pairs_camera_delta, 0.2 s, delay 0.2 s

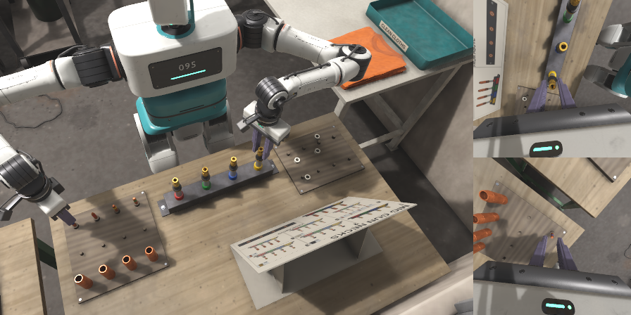R -479 167 948, -3 52 85, -78 -55 31, 26. L 74 -19 1024, -3 52 85, -73 -60 34, 28. Base. Camera 991, 3 -52 -85

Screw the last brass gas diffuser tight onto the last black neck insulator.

R: position x=+0 y=+0 z=+0 | L: position x=+0 y=-1 z=-1 rotation rx=+0.9 ry=-7.2 rz=-12.2 grip=+5 | base forward=+0 left=+0 turn_left=+0.0
